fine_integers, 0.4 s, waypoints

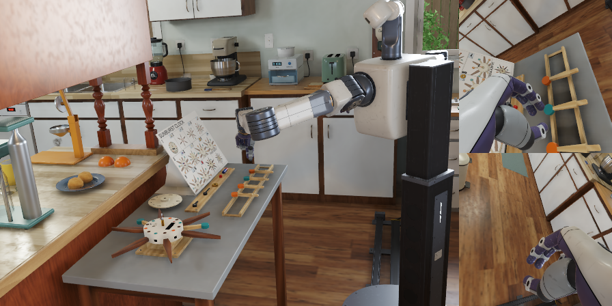R 499 -270 1016, 0 0 -100, 100 1 0, 17, tips 15 31 124, 24 63 126, 6 64 125, -10 40 66, -21 39 60. L 488 336 940, -1 1 -100, -82 58 1, 18, tips 15 -31 124, 24 -63 125, 7 -63 125, -10 -40 66, -22 -39 60. Base. Camera -1082 1573 1593, 77 -56 -30, -60 -79 -8
49872,-26973,101638,22145,22282,44,1740,1520,3089,12431,2358,6287,12571,627,6369,12517,-977,3976,6602,-2104,3877,5994,48815,33643,94023,14460,-27866,-141,1759,1537,-3051,12383,2423,-6302,12492,673,-6319,12478,-969,-4023,6572,-2171,-3917,5997,0,0,0

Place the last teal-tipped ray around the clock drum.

49904,-26993,101611,22149,22288,57,1764,1531,3068,12435,2356,6292,12569,625,6375,12515,-983,3976,6586,-2081,3867,6003,50985,29417,87563,9760,-29848,-24,1749,1551,-3096,12377,2421,-6307,12490,672,-6324,12475,-971,-4014,6569,-2157,-3919,6005,-1,11,0
